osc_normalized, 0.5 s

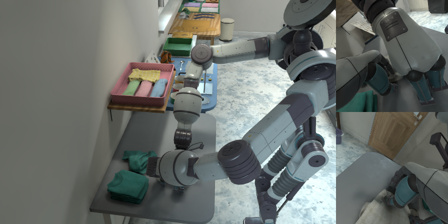R 554 278 762, 1 -2 -100, 9 100 -2, 35, tips 21 30 153, 30 86 154, 6 85 154. L 650 252 763, 1 -5 -100, -8 100 -5, 36, tips 21 -30 154, 30 -86 155, 6 -86 154. Base. Camera 456 1285 1892, 13 -82 -56, -99 -15 -1

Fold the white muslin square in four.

[-0.005, -0.034, -0.003, -0.009, 0.005, 0.000, 0.55, 0.001, 0.022, 0.001, 0.004, -0.029, 0.002, 0.000, -0.027, -0.003, 0.001, -0.035, -0.005, -0.028, -0.003, 0.000, 0.60, -0.001, -0.040, 0.003, 0.000, 0.035, 0.000, 0.000, 0.037, 0.000, 0.000, 0.000, 0.000]
